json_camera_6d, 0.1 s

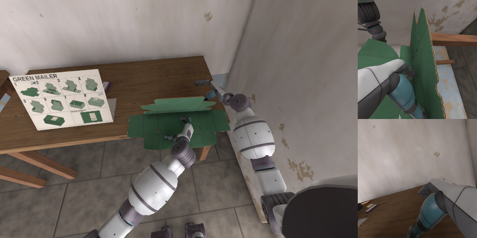R 107 -146 861, -82 18 54, 5 -92 38, 119, tips 22 -13 152, 30 130 153, 6 131 155. L -18 54 849, -57 -15 81, -69 63 -36, 119, tips 18 11 152, 28 -128 154, 6 -130 154. Base. Camera 744, 0 -57 -82
{"right": {"position": [0.107, -0.146, 0.861], "rotation": [-0.567, -0.338, -0.751, 0.050, -0.924, 0.378], "gripper": 0.119, "thumb": [0.022, -0.013, 0.152], "index": [0.030, 0.130, 0.153], "middle": [0.006, 0.131, 0.155]}, "left": {"position": [-0.018, 0.054, 0.849], "rotation": [0.457, 0.761, 0.460, -0.686, 0.631, -0.362], "gripper": 0.119, "thumb": [0.018, 0.011, 0.152], "index": [0.028, -0.128, 0.154], "middle": [0.006, -0.130, 0.154]}, "base": [0.000, 0.000, 0.000]}

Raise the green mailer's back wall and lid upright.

{"right": {"position": [0.108, -0.115, 0.859], "rotation": [-0.564, -0.338, -0.754, 0.045, -0.924, 0.380], "gripper": 0.119, "thumb": [0.021, -0.014, 0.152], "index": [0.030, 0.130, 0.153], "middle": [0.006, 0.131, 0.155]}, "left": {"position": [-0.019, 0.056, 0.852], "rotation": [0.457, 0.763, 0.456, -0.685, 0.630, -0.367], "gripper": 0.119, "thumb": [0.022, 0.012, 0.152], "index": [0.030, -0.129, 0.154], "middle": [0.006, -0.130, 0.154]}, "base": [0.000, 0.000, 0.000]}
